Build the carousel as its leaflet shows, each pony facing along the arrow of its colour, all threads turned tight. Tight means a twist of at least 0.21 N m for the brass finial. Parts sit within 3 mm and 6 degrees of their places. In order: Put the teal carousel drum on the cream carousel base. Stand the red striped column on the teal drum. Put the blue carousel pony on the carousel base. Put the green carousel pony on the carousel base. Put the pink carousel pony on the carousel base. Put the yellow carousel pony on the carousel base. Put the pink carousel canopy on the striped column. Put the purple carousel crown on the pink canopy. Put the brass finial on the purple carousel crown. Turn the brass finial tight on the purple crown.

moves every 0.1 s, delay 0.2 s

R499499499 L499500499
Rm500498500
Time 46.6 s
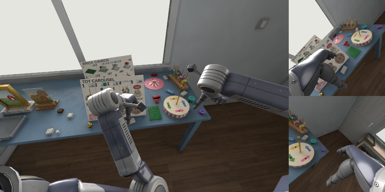C546 R573601338497599511589498545096t515488623i521606624m504606625r487607622l472604602e616550278 L486611333508600505478507403096t515512623i521394624m504394625r487393622l472396602e504611256 E503545

Ri498500500m500481499r500489501l500498501
Ri496500500m500456485r500458494l502476507
Ri495500500m502445462r502437467l506446496
Rm502458456r503449447l507439468
Ri498500500m502482469r502476456l505461455
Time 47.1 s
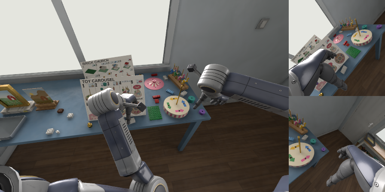C546 R573601338496599511589498545081t515488623i517606624m504562610r488563614l474577609e616550278 L486611333508600505478506403096t515512623i521394624m504394625r487393622l472396602e504611256 E503545

Rr501496479l501489465
Rm500499494l500501483 L499499499
Rm500500495r500500498
Rr500501496l501500497
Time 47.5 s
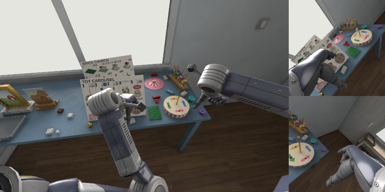C546 R573601338496599511589498545072t515488623i516605624m506544579r490539570l478539564e616550278 L486611333508600505478506403096t515512623i521394624m504394625r487393622l472396602e504611256 E503545

L498502500500502502500
Rr500500498 L497505501501504506500
Rr500500499 L497508502501507509500
L496512503501510513500
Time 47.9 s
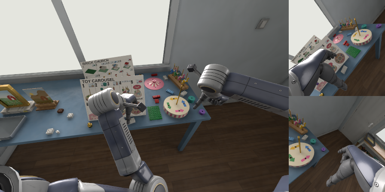C546 R573601338496599511589498545072t515488623i516605624m506544574r490540567l479539560e616550278 L486612333504600505475506403096t515512623i521394624m504394625r487393622l472396602e503612256 E503545

L494516503500512516500e482517501
L493520503500515520500e478519500
L491525504499518523500e475520499
L489530503497520525500e471521498
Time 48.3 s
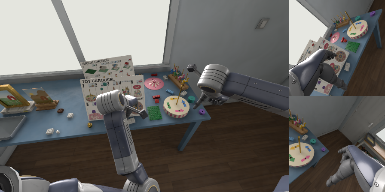C546 R573601338496599511589498545072t515488623i516605624m506544574r490540566l479539560e616550278 L483619335481598507458498409096t515512623i521394624m504394625r487393622l472396602e496619256 E503545

L487535501495522527500e467522495
L484540498493525529500e464521493
L481545495491527531500e461520490
L477550491488529531500e458519488
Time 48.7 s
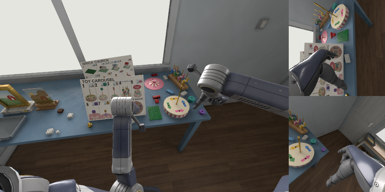C546 R573601338496599511589498545072t515488623i516605624m506544574r490540566l479539560e616550278 L476633336446583512436469429096t515512623i521394624m504394625r487393622l472396602e482628254 E503545

L472555486485530531500e456516485
L468558481482531531500e455513482
L464560474478531530500e454509480
L459562466475531529500
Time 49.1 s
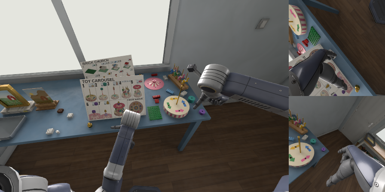C546 R573601338496599511589498545072t515488623i516605624m506544574r490540566l479539560e616550278 L464656331421554528439426471096t515512623i521394624m504394625r487393622l472396602e463635247 E503545

L454561459472530527500
L451559451470529525500
L449555444468528523500e460493472
L447550438467526520500e464490471
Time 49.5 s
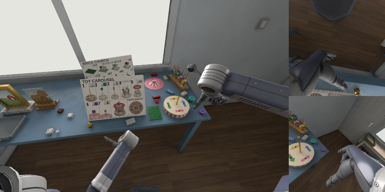C546 R573600338496599511589498545072t515488623i516605624m506544574r490540566l479539560e617550278 L445682315420536548476407528096t515512623i521394624m504394625r487393622l472396602e443636236 E503545

L446544433466523517500e468488471
L447537430466521515500e470486472
L449530429467519513500e474484474
L452523430468517511500e478483476
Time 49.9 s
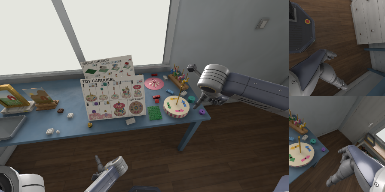C546 R573601338497599511589498545072t515488623i516605624m506544574r490540566l479539560e617550278 L425700290428540557514428568096t515512623i521394624m504394625r487393622l472396602e431632227 E503545

L456516432470514509500e481484478
L461510437473511507500e484485480
L467505444477509506500e487486483
L473502452481507505500e490487486
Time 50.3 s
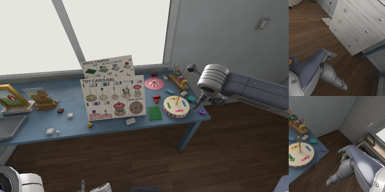C546 R573601338497599511589498545072t515488623i516605624m506544574r490540566l479539560e617550279 L405710260434554552542470586096t515512623i521394624m504394625r487393622l472396602e421625216 E503545

L479500462485505503500e493490489
L485499473489504502500e495492492
L491499483493502501500
hold
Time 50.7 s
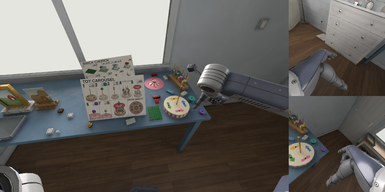C546 R573600338497599511589498545072t515488623i516605624m506544574r490540566l479539560e617550279 L394711241435563543552496585096t515512623i521394624m504394625r487393622l472396602e416619209 E503545

hold
L500500500
L500500499500500500500
hold
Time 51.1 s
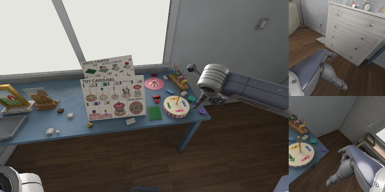C546 R573601338497599511589498545072t515488623i516605624m506544574r490540566l479539560e617550279 L393711238435564541553500585096t515512623i521394624m504394625r487393622l472396602e415618208 E503545

Re501508501
Re501519503
Re500524504 L500500500
hold
hold
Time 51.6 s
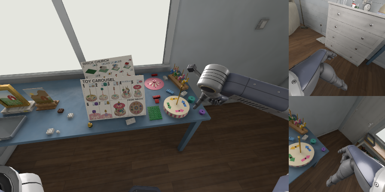C546 R573601338496599511589498545072t515488623i516605624m506544574r490540566l479539560e617556280 L393711238435565541553500585096t515512623i521394624m504394625r487393622l472396602e415618208 E503545

hold
hold
B501496503
B502487508
B503477515
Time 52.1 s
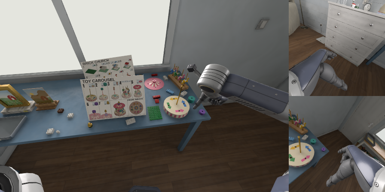C546 R573601338497599511589498545072t515488623i516605624m506544574r490540566l479539560e617557280 L393711238435565541553500585096t515512623i521394624m504394625r487393622l472396602e415618208 E503545

B504467521
B506458526
B508451530
B509445535
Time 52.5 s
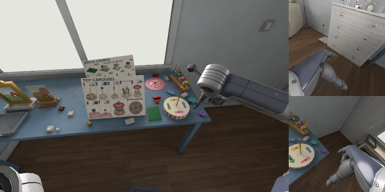C546 R574600338497599511589498545072t515488623i516605624m506544574r490540566l479539560e619557280 L393711238436565541553500585096t515512623i521394624m504394625r487393622l472396602e416618208 E503545

B510440538
B511437541
B511435542
B511434542
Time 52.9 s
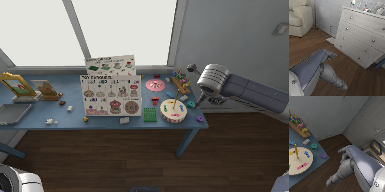C546 R573601338497599511589498545072t515488623i516605624m506544574r490540566l479539560e620557282 L393711238436565541553500585096t515512623i521394624m504394625r487393622l472396602e419618208 E503545

B511435541
B511437540
B510441538
B509447534
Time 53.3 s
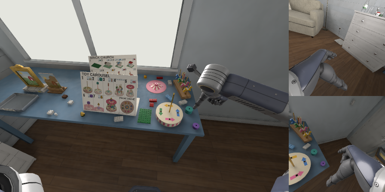C546 R573601338497599511589498545072t515488623i516605624m506544574r490540566l479539560e617557280 L392711238435564541553500585096t515512623i521394624m504394625r487393622l472396602e415618209 E503545

B507454530
B506461525
B504469520
B503479513
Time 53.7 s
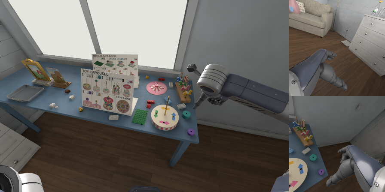C546 R573601338496599511589498545072t515488623i516605624m506544574r490540566l479539560e617557281 L392711238435564541553500585096t515512623i521394624m504394625r487393622l472396602e416618208 E503545

B501489507
B501495503
B501491506
B502481512
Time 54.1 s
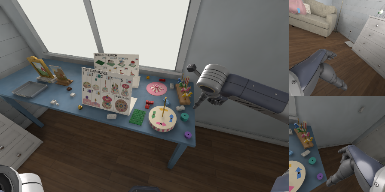C546 R573601338496599511589498545072t515488623i516605624m506544574r490540566l479539560e616557280 L392711238435564541553500585096t515512623i521394624m504394625r487393622l472396602e414618208 E503545

B503470519
B504460525
B505452530
B506445534
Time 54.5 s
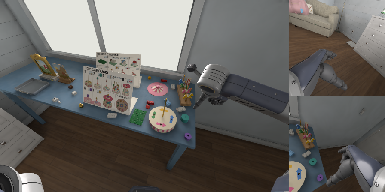C546 R574600338497599511589498545072t515488623i516605624m506544574r490540566l479539560e621557281 L394712238436565541553500584096t515512623i521394624m504394625r487393622l472396602e419618208 E503545

B507441538
B507438541
B507436542
B508435541
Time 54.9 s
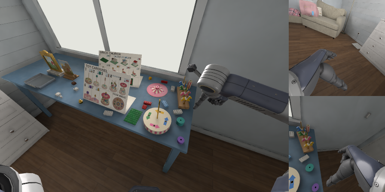C546 R573601338497599511589498545072t515488623i516605624m506544574r490540566l479539560e617557280 L393711238436565541553500585096t515512623i521394624m504394625r487393622l472396602e415618209 E503545

B508436541
B507439539
B506443536
B506450532
